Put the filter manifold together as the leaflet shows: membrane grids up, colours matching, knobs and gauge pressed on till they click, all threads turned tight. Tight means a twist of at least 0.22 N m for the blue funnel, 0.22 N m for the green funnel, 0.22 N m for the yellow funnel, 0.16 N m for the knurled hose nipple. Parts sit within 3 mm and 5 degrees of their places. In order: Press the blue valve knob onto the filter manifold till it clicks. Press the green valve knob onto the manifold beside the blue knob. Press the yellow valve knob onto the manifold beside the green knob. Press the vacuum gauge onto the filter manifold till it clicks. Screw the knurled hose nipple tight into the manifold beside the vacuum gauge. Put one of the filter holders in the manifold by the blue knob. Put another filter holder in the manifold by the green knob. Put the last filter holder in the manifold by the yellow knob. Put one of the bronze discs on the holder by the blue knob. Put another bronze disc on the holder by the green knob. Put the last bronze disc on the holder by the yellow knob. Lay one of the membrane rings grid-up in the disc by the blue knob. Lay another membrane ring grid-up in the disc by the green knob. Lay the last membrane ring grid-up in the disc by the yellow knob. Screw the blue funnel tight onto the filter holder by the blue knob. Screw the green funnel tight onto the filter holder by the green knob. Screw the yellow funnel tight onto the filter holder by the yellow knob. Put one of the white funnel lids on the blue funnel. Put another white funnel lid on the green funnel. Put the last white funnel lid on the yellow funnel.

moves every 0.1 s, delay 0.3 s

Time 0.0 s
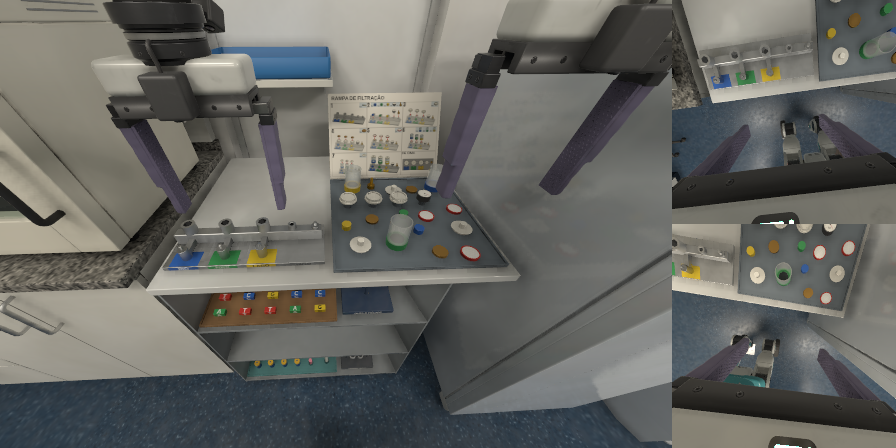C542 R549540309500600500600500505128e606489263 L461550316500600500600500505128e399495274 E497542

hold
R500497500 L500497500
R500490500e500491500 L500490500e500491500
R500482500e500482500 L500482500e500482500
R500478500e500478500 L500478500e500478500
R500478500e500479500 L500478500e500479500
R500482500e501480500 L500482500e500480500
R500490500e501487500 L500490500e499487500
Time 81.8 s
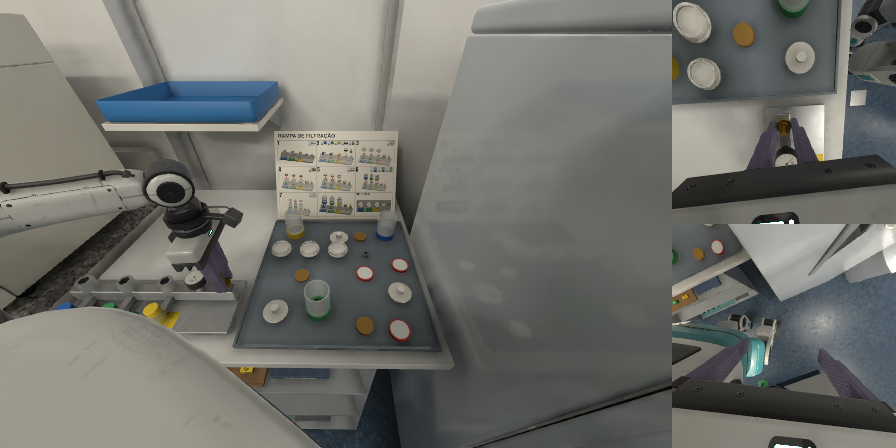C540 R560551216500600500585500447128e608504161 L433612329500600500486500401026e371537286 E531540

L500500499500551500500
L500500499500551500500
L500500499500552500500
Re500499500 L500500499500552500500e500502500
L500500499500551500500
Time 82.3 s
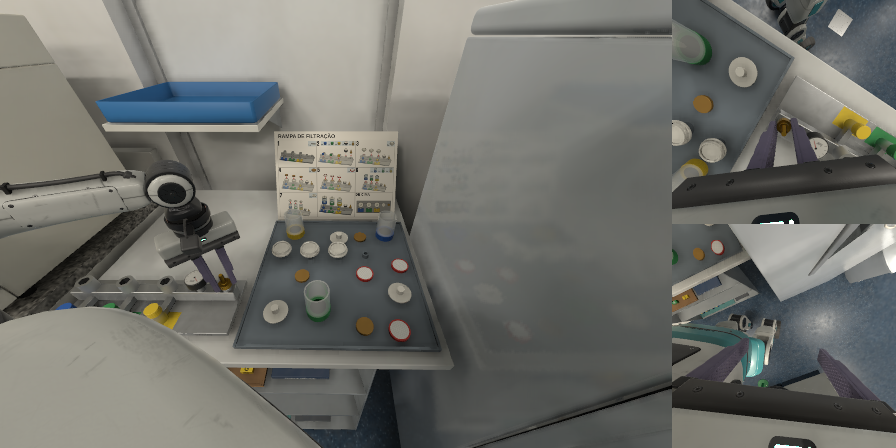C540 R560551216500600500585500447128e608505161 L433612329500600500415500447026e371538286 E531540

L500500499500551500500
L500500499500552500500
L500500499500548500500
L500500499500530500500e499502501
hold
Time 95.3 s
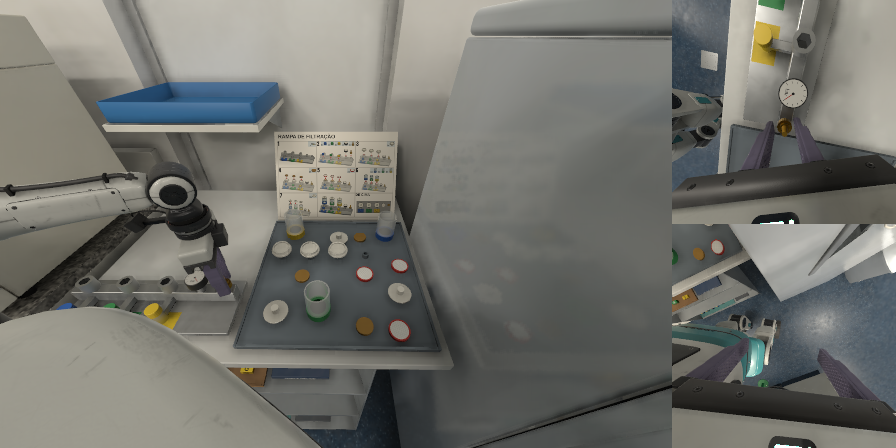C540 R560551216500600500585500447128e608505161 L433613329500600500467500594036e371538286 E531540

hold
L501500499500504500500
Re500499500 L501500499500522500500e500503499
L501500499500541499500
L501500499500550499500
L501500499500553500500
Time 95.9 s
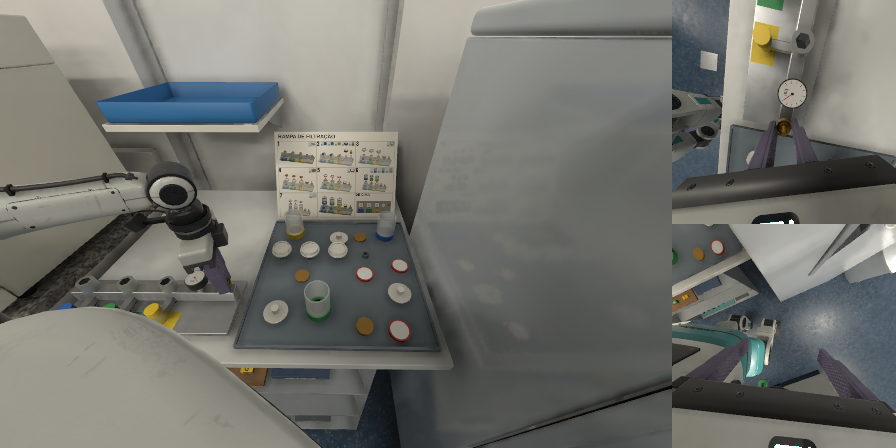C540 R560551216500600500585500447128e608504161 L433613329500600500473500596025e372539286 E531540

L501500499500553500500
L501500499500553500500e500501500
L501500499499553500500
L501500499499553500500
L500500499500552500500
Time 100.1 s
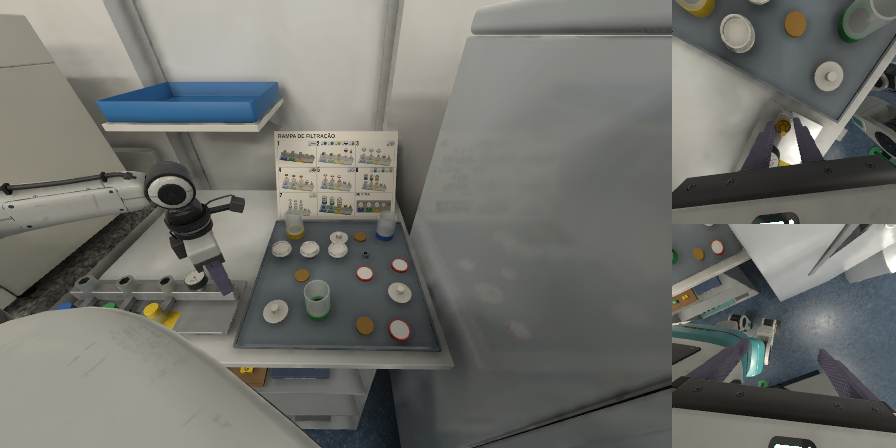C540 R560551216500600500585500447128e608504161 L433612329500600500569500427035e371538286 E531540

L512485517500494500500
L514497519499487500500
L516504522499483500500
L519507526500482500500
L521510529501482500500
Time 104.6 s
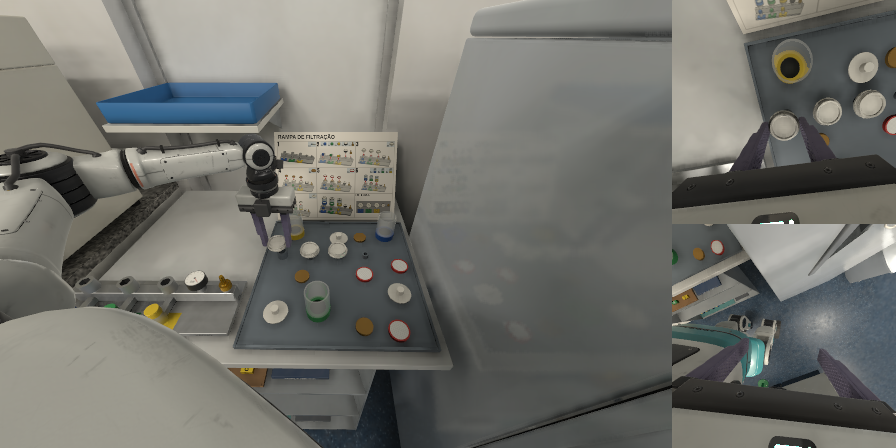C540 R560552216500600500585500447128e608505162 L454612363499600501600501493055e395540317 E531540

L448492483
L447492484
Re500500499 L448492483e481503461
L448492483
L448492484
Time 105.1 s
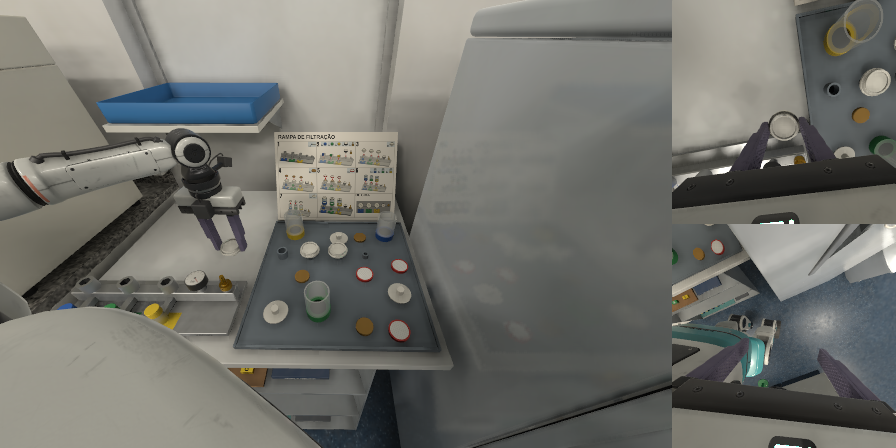C540 R560552216500600500585500447128e609505162 L426607354500600500600500493055e377538297 E531540

L447492483
L448492483500499501500
L448492483e495503471
L448492483e496503474
L448492484e497500476
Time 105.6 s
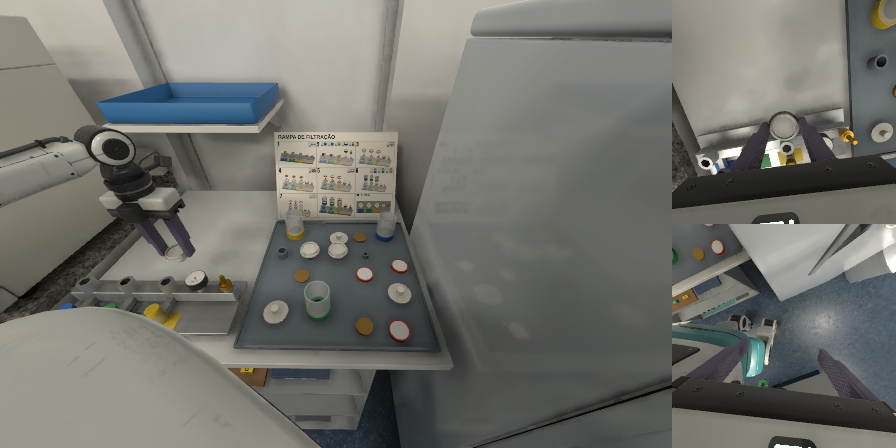C540 R560552216500600500585500447128e608505162 L397603345501600500600499493055e368539276 E531540

L447492484e498499481
L448494483e499499484
L451498484e500500488
L462506488
L474512492
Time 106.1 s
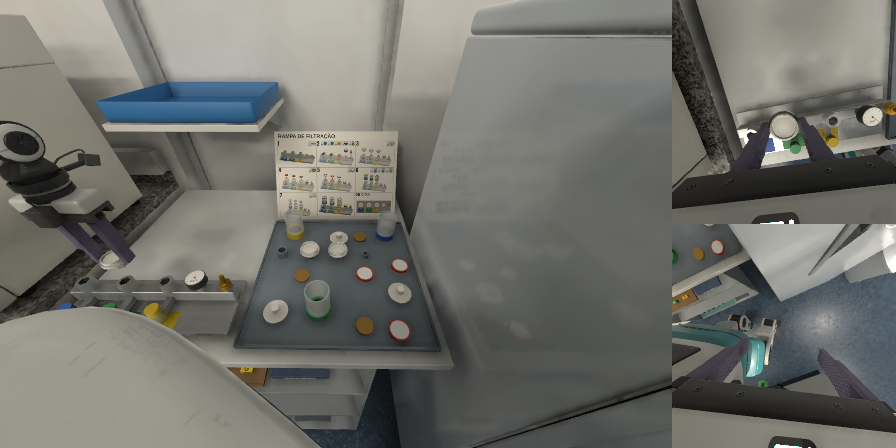C540 R560551216500600500585500447128e608505162 L369598336501600500600499494055e366539262 E531540

L487511496
L496506499
L500503500
hold
hold
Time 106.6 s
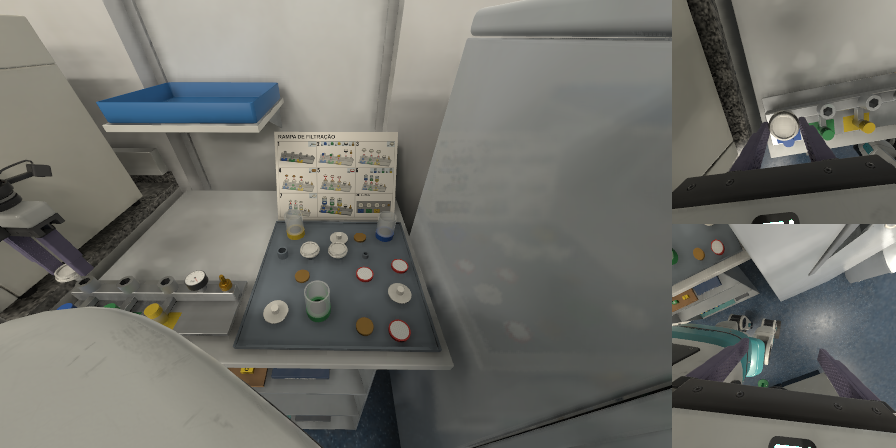C540 R560552216500600500585500447128e608505162 L351601331500600500600500494055e366540257 E531540

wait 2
L500503500
L500506500
L500508500500499500500
L500509500
L500509500
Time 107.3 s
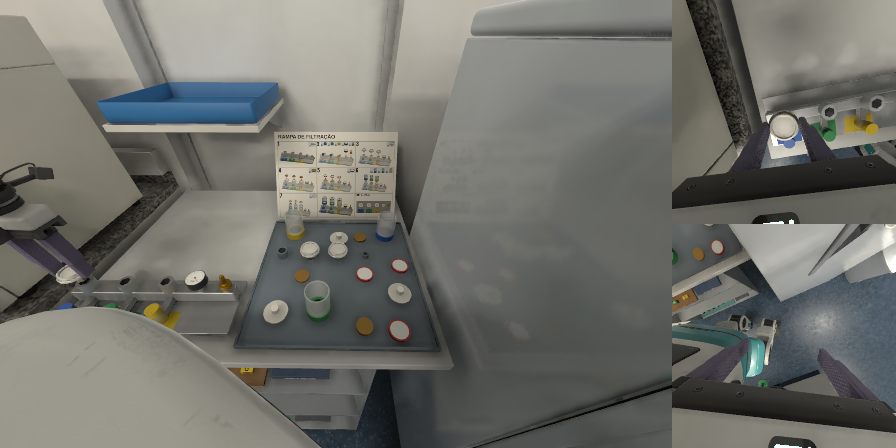C540 R560552216500600500585500447128e608505162 L351602331500600500600500494055e366540257 E531540

L500510500
L500509501
L500508501
L500505501
hold
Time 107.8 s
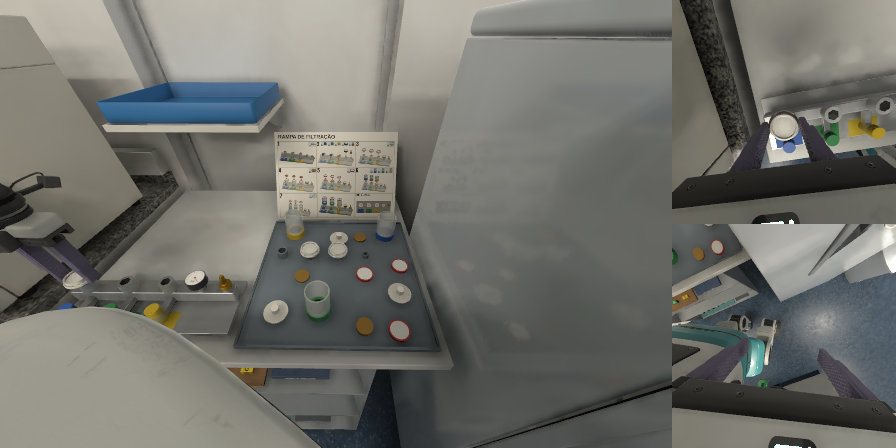C540 R560552216500600500585500447128e608505162 L351607331500600500600500495055e366541257 E531540

hold
L500502500500500500512
hold
hold
hold
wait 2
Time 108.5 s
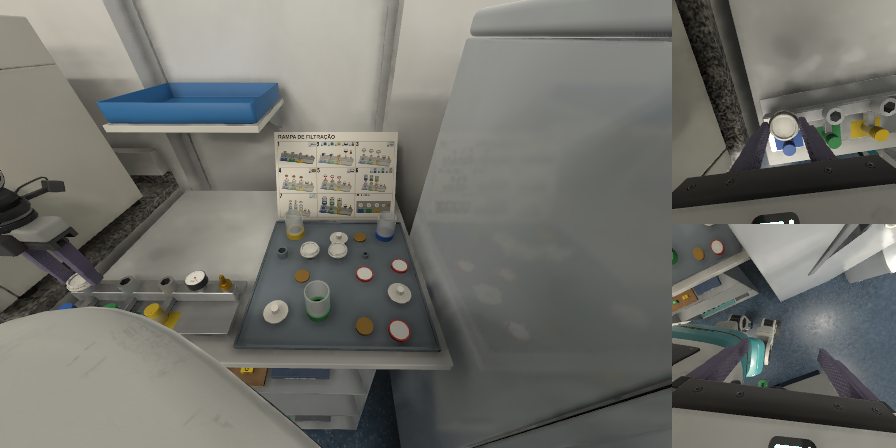C540 R560552216500600500585500447128e608505162 L351609331500600500600500495063e366541257 E531540

L500497500
L500486500
L502474501
L514470504e500497503
L528473507500501500500
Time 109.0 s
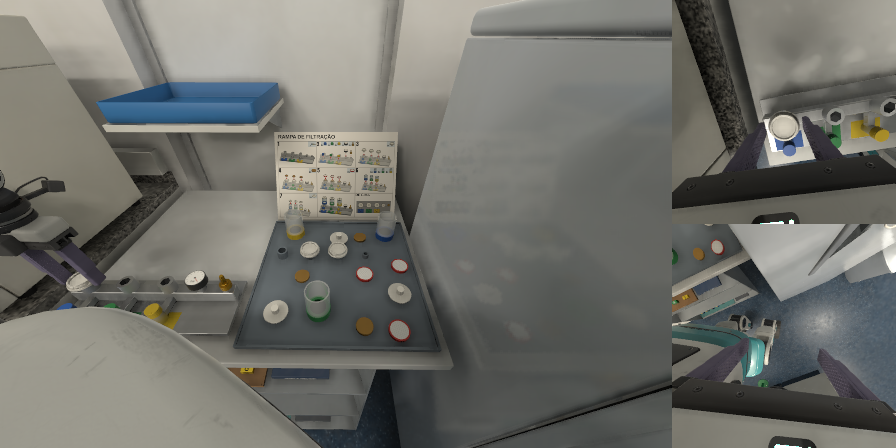C540 R560551216500600500585500447128e608505162 L351607331500600500600500495067e366541257 E531540

L540486511
L549499513
L553505514499501499500
L553506514
L553506514500501499500e503503524
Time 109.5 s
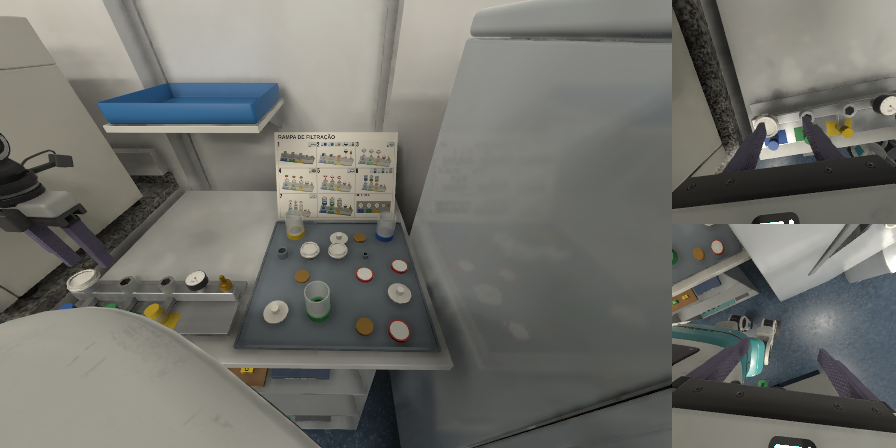C540 R560552216500600500585500447128e608505162 L368597335499600500600501494067e366539260 E531540

L553506514
L553506514500502499500
L553507514
L553507514
L553506514500501500500
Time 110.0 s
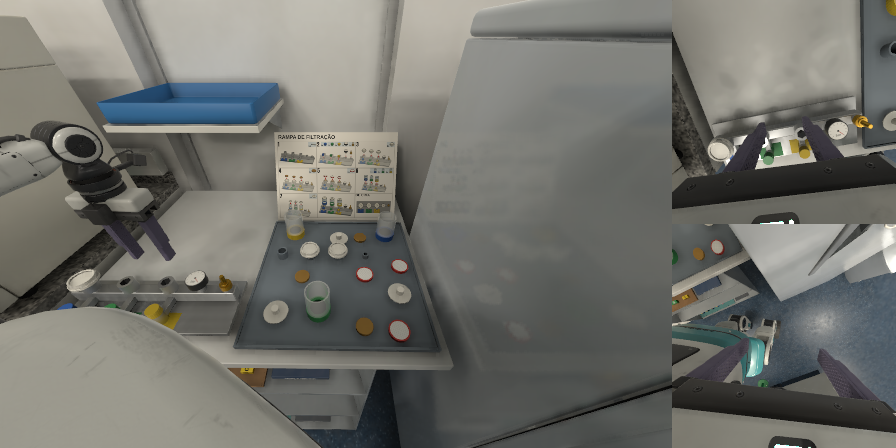C540 R560552216500600500585500447128e608505162 L394600342500600500600500493067e367540270 E531540

L553506514
L552506515501501499500
L552506515501501499500
L553506514500501499500
L553506514
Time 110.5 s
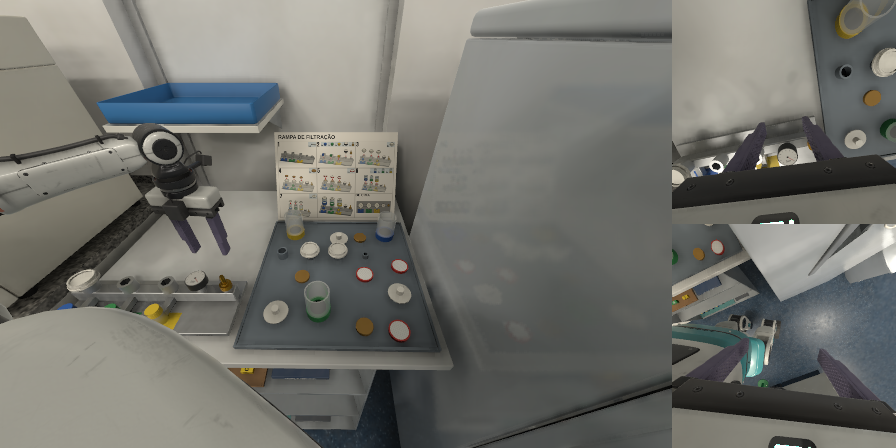C540 R560552216500600500585500447128e608505162 L423604349499600500600501491067e373538290 E531540

L552506514500501500500
L553506514e535500536
L553506514501502499500e537499533
L552506515e538500529
L549508514e540501526
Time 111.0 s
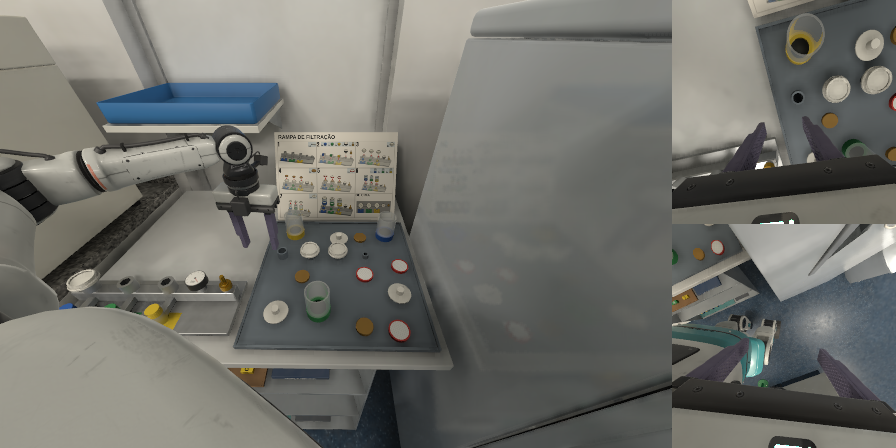C540 R560552216500600500585500447128e609505162 L455608357499600499599501489067e393539316 E531540

L540509511
L529510507
L515508504
L504506502
L499503500500501500500
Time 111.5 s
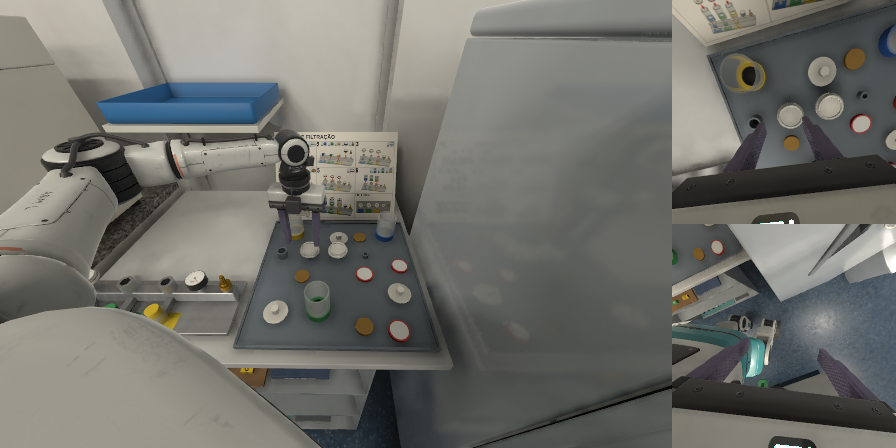C540 R560552216500600500585500447128e608505162 L478612363500600499599500488067e412539328 E531540

hold
hold
hold
hold
L501507500
L501514500
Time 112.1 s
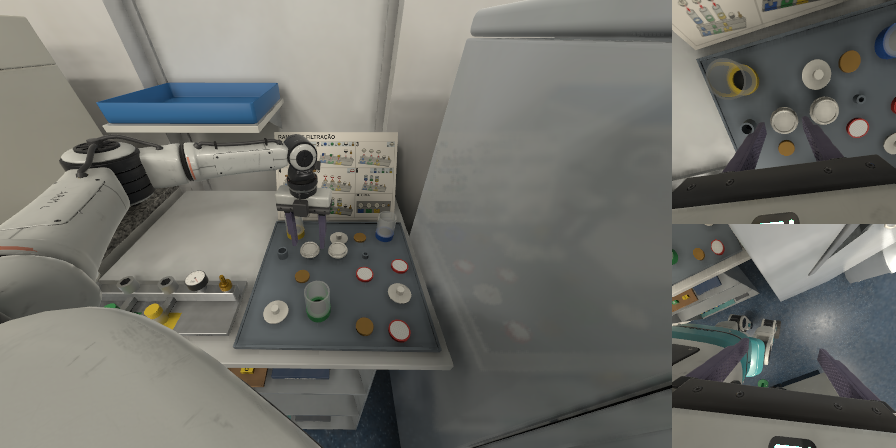C540 R560552216500600500585500447128e608505162 L479614363500600500599500487067e413540328 E531540

L500516500
L500513500
L500507500
hold
hold
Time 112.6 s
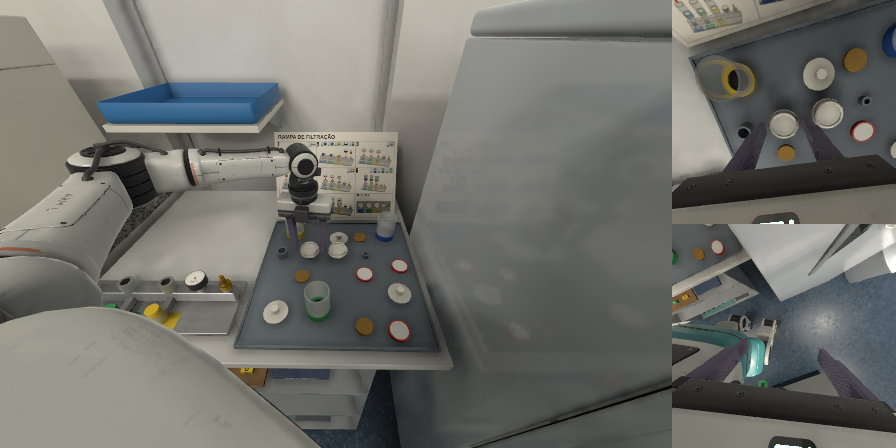C540 R560552216500600500585500447128e608505162 L479619363500600499599500487067e414542328 E531540

L500500500500500500460
L500500500500500500460
L500500500500500500460
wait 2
L500500500500500500490
L500500500500500500490
L500500500500500500490
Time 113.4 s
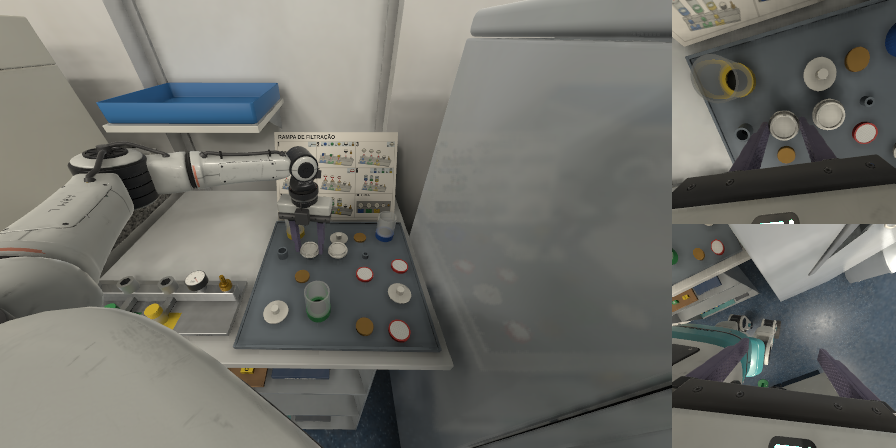C540 R560552216500600500585500447128e608505162 L479620363500600500599500487055e414542328 E531540

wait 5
L500488500
L499474499
L491463497
L481460494
L469466490
L459476486
L454485484
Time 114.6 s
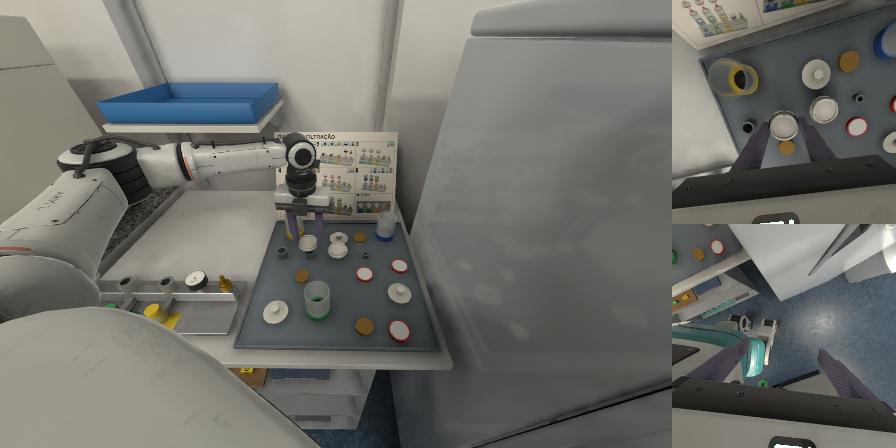C540 R560552216500600500585500447128e608505162 L478611363500600500599500487055e411540328 E531540

L452491484
L451495484500499500500
L450497484
L450499483
L450499483
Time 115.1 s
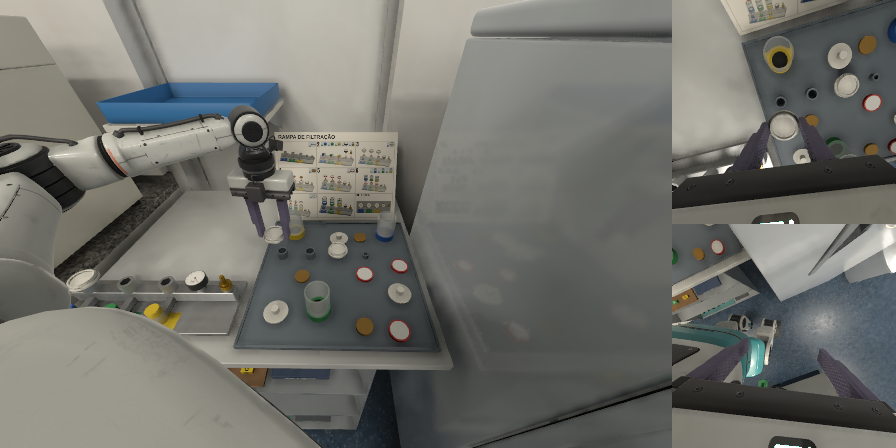C540 R560552216500600500585500447128e609505162 L456598356500600500599500487055e393537316 E531540

L451498484
Re500500499 L451498484e479506461
L451499484
L451499484
L450499484
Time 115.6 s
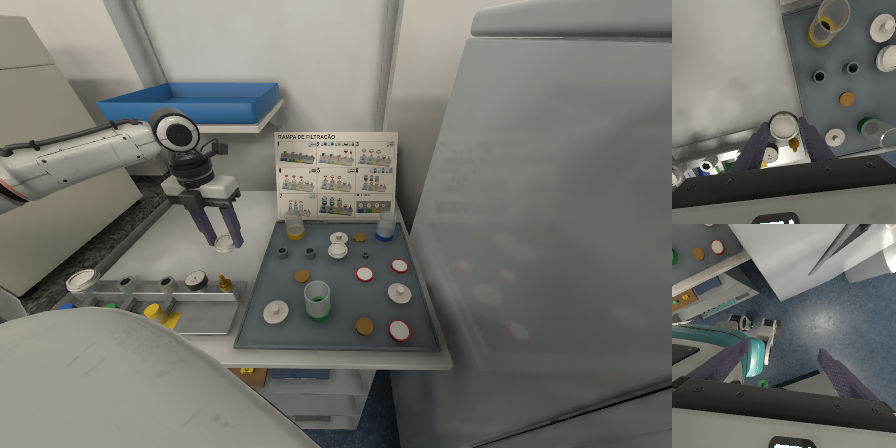C540 R560552216500600500585500447128e608505162 L426597347501600501599499487055e373539290 E531540

L450498484
L450498484499499501500e493505465
L451499484e496506470
L452502484
L454505485
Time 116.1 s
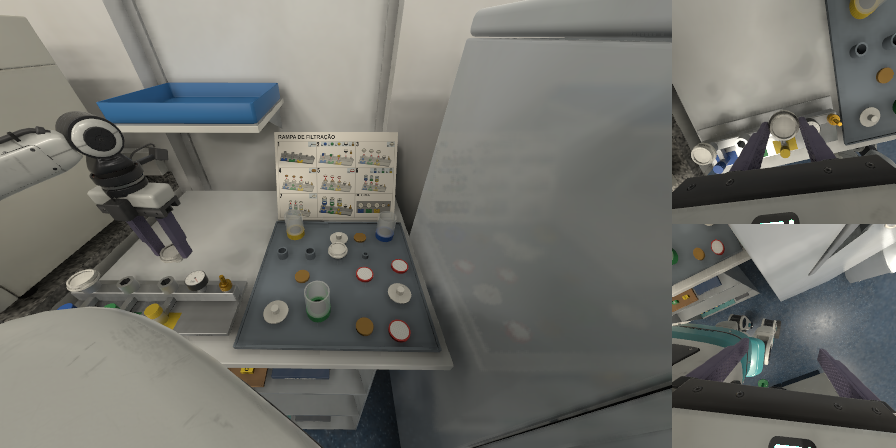C540 R560552216500600500585500447128e608505162 L399596338501600500599499487055e367541269 E531540

L465511488
L478514493
L490511497
L497506499
L500503501
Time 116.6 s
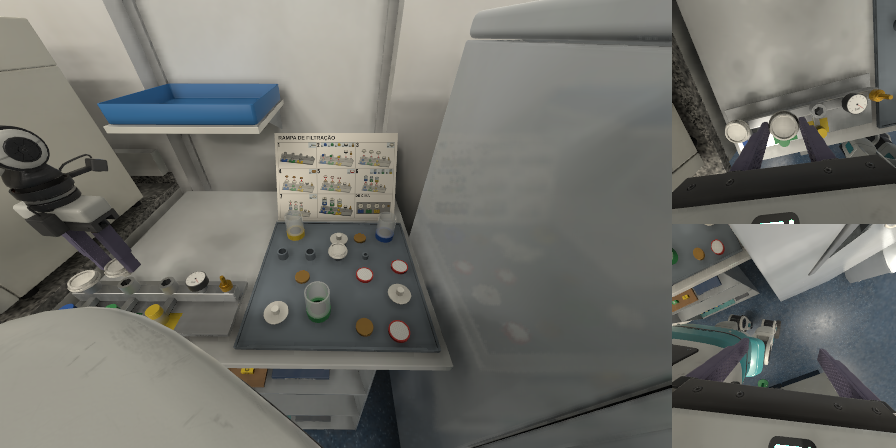C540 R560552216500600500585500447128e609505162 L377599331501600500599499488055e366543258 E531540

hold
hold
hold
hold
L501503500
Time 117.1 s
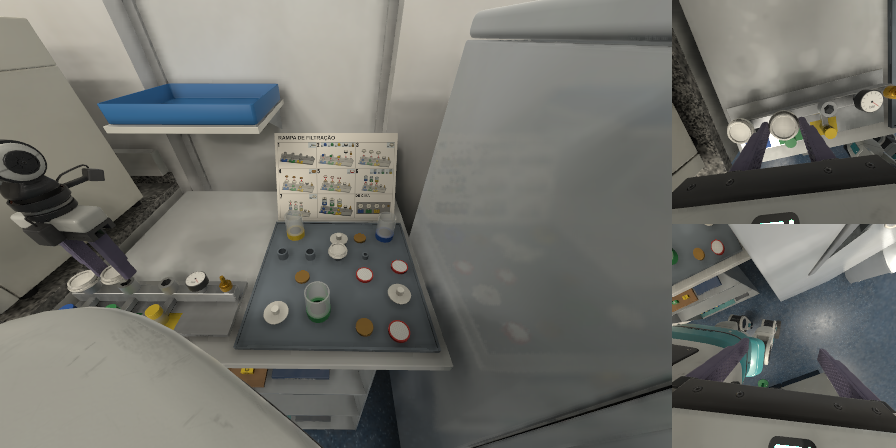C540 R560552216500600500585500447128e609505162 L375603330500600500599500488055e366543256 E531540

L500506499
L500508499
L500509500
L500509500
L500509500e500504498
L500509500e500504498
L500508500e500503499
